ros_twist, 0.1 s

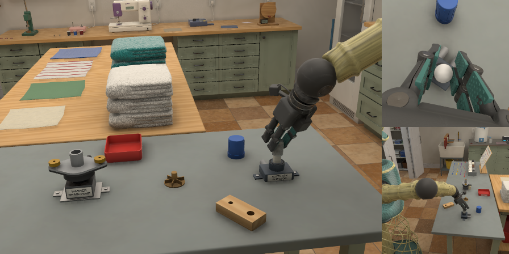R 761 -146 108, 52 7 -85, 11 -99 -1, 28. Base. Camera -74 411 563, 86 -33 -39, -37 -93 -3

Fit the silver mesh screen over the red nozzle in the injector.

twist: {linear: {x: 0.004, y: 0.002, z: -0.017}, angular: {x: 0.00, y: 0.00, z: 0.00}}
gripper: {position: 0.018}
cmd_vel: {linear: {x: 0.000, y: 0.000}, angular: {z: 0.00}}
